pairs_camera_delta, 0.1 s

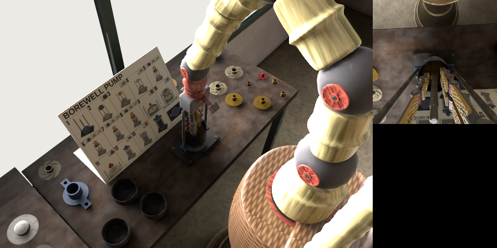R 28 5 1161, 1 59 80, -67 60 -43, 29. Base. Camera 1060, -1 -59 -81

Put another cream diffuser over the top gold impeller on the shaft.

position x=+0 y=-2 z=-3 | base forward=+0 left=+0 turn_left=+0.0
